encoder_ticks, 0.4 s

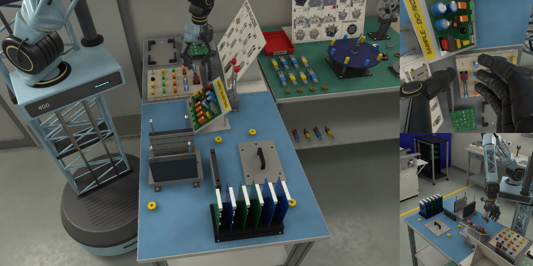R joints -38 40 51 115 -37 50 -127, 175 547 216, -5 -9 -100, -54 -83 10, 34, tips 0 -30 176, 30 28 178, 0 28 178, -30 28 178. Torso joints 630. Base. Camera 1076 29 928, -58 33 -75, 53 85 -4
1617,2497,2627,3358,1625,2614,606,34,0,-30,176,30,28,178,0,28,178,-30,28,178,630,0,0,2048

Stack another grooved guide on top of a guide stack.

1461,2585,2592,3234,1598,2645,670,34,0,-30,176,30,28,178,0,28,178,-30,28,179,629,0,0,2048
